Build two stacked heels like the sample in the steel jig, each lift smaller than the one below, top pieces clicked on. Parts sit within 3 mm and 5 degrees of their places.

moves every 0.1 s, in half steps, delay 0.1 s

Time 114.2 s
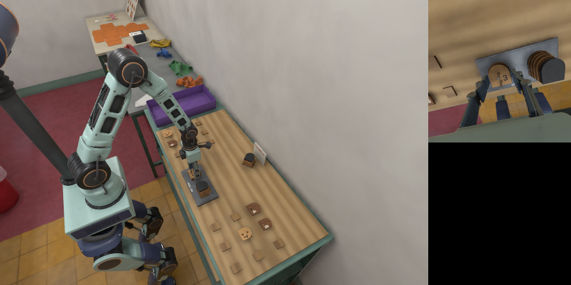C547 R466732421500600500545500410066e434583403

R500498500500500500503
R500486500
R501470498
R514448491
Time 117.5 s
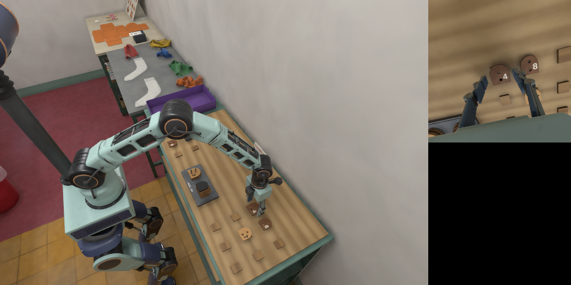C547 R536736374500600500544500410069e468610376

hold
R500500500
R500500500500502500482
hold
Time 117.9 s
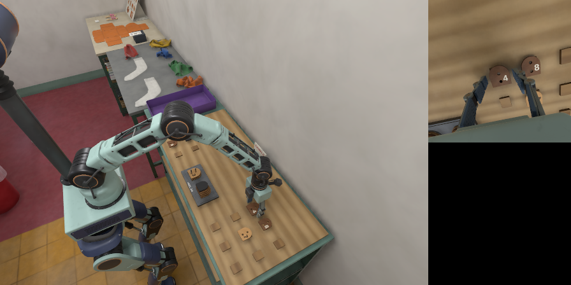C547 R536737374500600500544500410069e469611376

hold
hold
R497498500500500500496
R497486500
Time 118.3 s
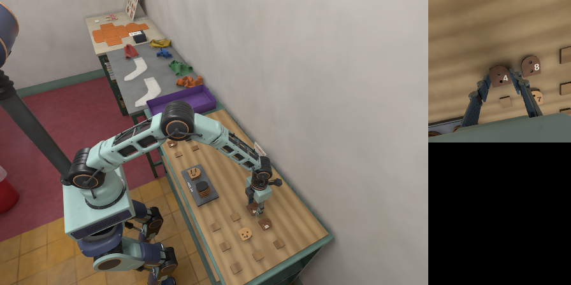C547 R536737374500600500544500410053e468611376

R496472505
R476460519
R453456536
R435462550
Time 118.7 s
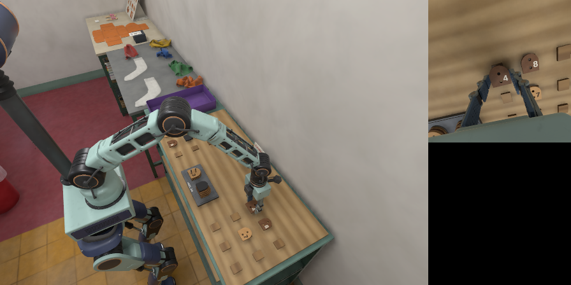C547 R532731377500600500544500410052e463602378

R424472556
R419476559
R419478559
R419478559
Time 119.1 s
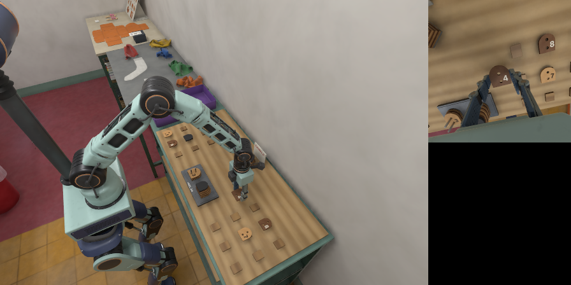C547 R515724389501600500544499410052e452591385

R420480561
R420484561
R419486562
R420490561
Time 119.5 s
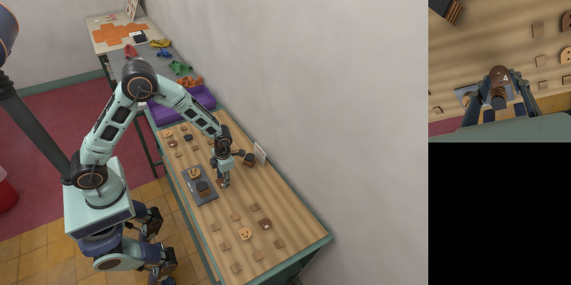C547 R497720403501600500544499410052e440582391

R420494561
R423496558
R426498554
R439500545
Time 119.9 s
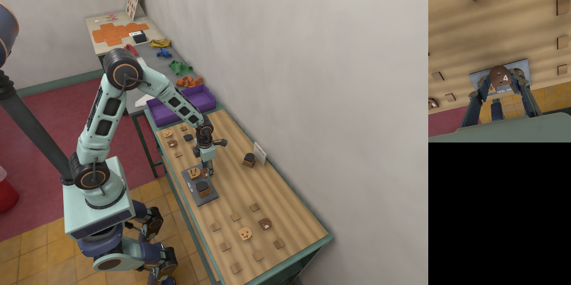C547 R479719416501600500544499410052e430578396

R454500534502500501490
R469500523
R482500514
R492500506
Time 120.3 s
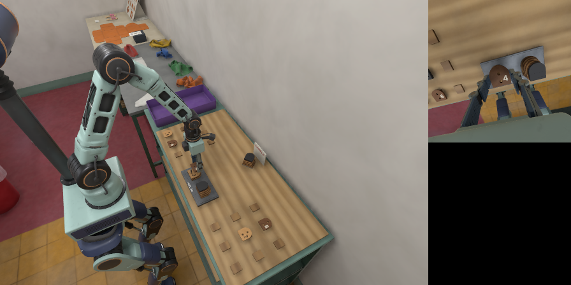C547 R470719423500600500544500410052e426577398

R496500502
hold
hold
hold
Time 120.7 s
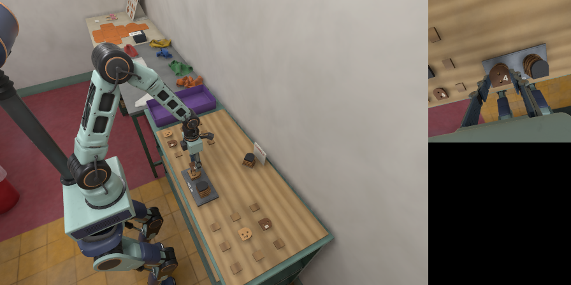C547 R469719423500600500544500410052e426577398

hold
R491504495
R484510491
R485512492
R491512495
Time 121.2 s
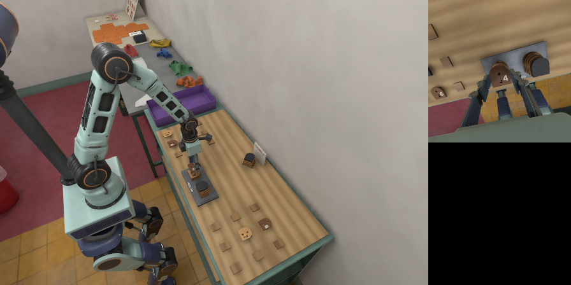C547 R467721422500600500544500410052e426577398

R497512497
R500516500
R500526500
R500536500
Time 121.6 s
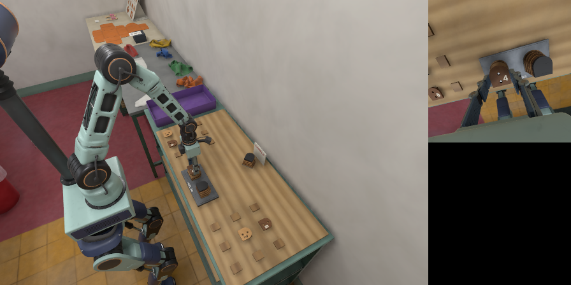C547 R466725421500600500544500410052e429579400

R502534501
R500526500500500500512
R500514500
hold
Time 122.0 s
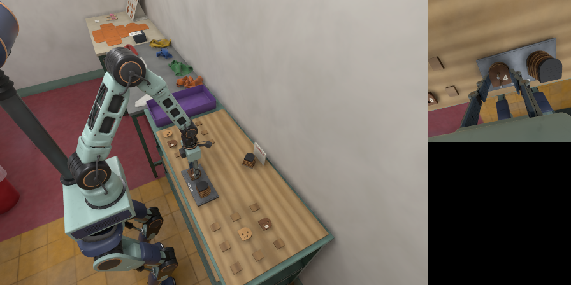C547 R466731421500600500544500410063e433582402

hold
R500498500500500500503
R500486500
R496470505
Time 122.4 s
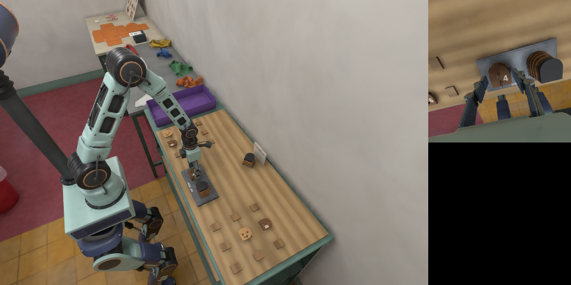C547 R466731422500600500544500410067e433582402

R487452521
R477440541
R465450565
R454468582
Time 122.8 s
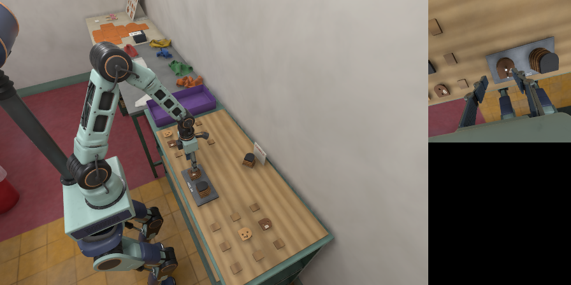C547 R461718430500600500544501410067e422576401

R448484590
R448492590500498500500
R448498590
R449502591e468516546
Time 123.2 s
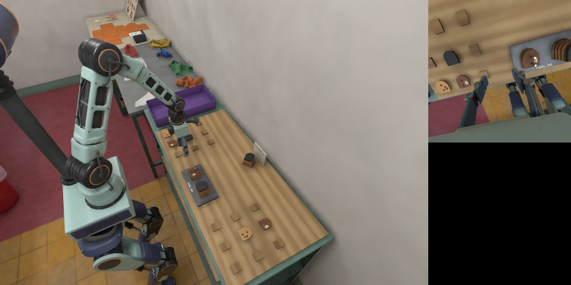C547 R450716450500600500544500410067e414577409

R448502590e468518546
R446500591e473520543
R451500590e476522540
R449504591e476526543
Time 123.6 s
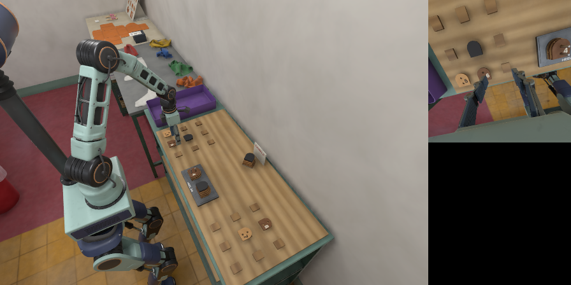C547 R438716470500600500544500410067e407582419

R448512590e478532547
R452522585501498498500e481538549
R456538578
R461550569
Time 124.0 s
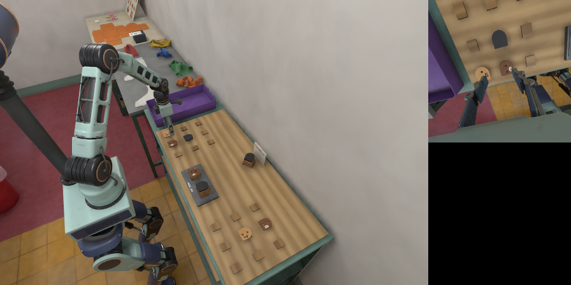C547 R427721489501600499545499411067e403591431

R471550552
R478544537
R486530522
R492518512
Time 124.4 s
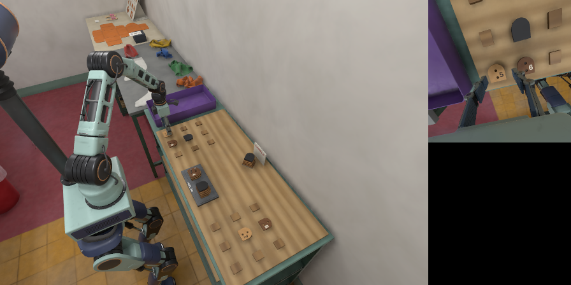C547 R422731498500600499545499411067e401599438

R498508506
hold
hold
hold
